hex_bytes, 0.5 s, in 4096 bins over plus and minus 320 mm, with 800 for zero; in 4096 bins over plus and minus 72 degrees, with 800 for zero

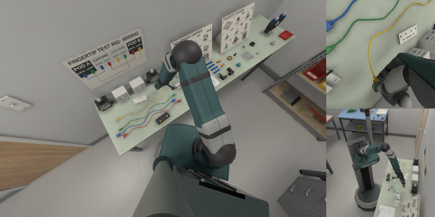R -5 810 542, 31 63 72, -75 62 -22, 0, tips 15 36 124, 16 58 126, 6 45 62. Base. Camera 894, 0 93 36, 100 0 0

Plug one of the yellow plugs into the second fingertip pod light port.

7668D89107A7763616FFF8038087FD8027FB7F9800800800800800800
